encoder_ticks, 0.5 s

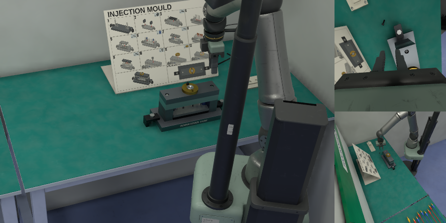R joints -44 19 -20 109 1 53 99, 456 197 156, 3 -9 -100, -96 -27 0, 24. Torso joints 469. Base. Camera -1151 245 1173, 79 5 -61, 11 -99 7
1543,2268,1823,3290,2064,2656,3177,24,469,0,0,2048

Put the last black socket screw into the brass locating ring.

1586,2427,1768,3260,2122,2584,3347,24,469,0,0,2048
